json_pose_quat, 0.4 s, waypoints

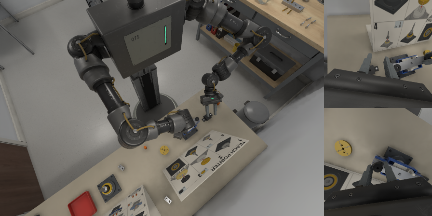R 462 -38 929, 0 1 -100, -67 74 0, 33. L 477 186 977, 67 -24 -71, -34 -94 0, 35. Base. Camera 617 -207 1837, -36 17 -92, 52 86 -4
{"right": {"position": [0.462, -0.038, 0.929], "rotation": [0.003, -0.359, 0.933, 0.002], "gripper": 0.033}, "left": {"position": [0.477, 0.186, 0.977], "rotation": [0.066, 0.909, -0.160, 0.378], "gripper": 0.035}, "base": [0.000, 0.000, 0.000]}

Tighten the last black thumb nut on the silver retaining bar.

{"right": {"position": [0.462, -0.039, 0.929], "rotation": [0.002, -0.744, 0.668, 0.001]}}
